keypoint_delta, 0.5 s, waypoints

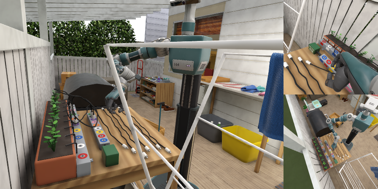R -102 307 793, 15 96 -24, -66 -8 -74, 10, tips 17 29 107, 17 65 108, 7 43 75, -10 40 66, -22 39 59. Base. Camera 421, 2 25 97, 100 -6 0

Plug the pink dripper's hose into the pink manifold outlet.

R511578435553475477543481473t500500500i500500499m500500500r500500500l500500500
